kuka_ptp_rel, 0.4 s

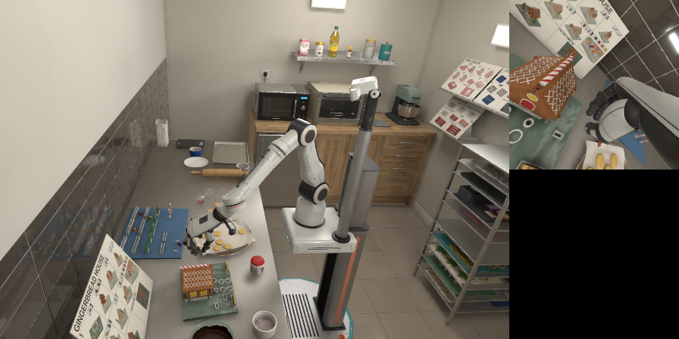R joints -31 17 113 -65 34 61, 612 239 104, 4 -17 -99, 100 7 3, 14, tips 21 49 177, 34 84 178, 9 84 178, -14 57 94, -30 56 84. Torso joints 581. Base. Camera 558 1387 1100, -12 -88 -46, -99 11 6

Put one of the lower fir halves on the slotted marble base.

PTP_REL {A1 6.26, A2 9.70, A3 -15.20, A4 7.52, A5 1.57, A6 -13.88}
GRIP(14.4)
